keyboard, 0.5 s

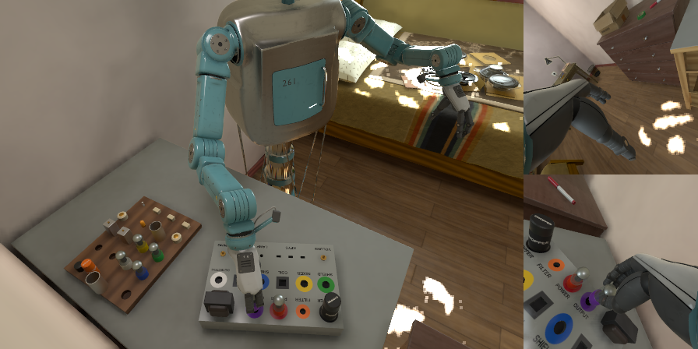R -38 680 304, 0 100 0, 11 -1 -99, 19, tips 15 31 124, 24 65 125, 5 66 125. L 614 611 851, 0 100 0, -47 0 88, 96, tips 15 12 123, 21 -106 124, 4 -106 125. Base. Camera 816, -2 70 72, 100 3 0

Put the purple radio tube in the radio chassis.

R> f2 x15 thumb -2 0 0 index 0 -1 0 middle 0 -1 0
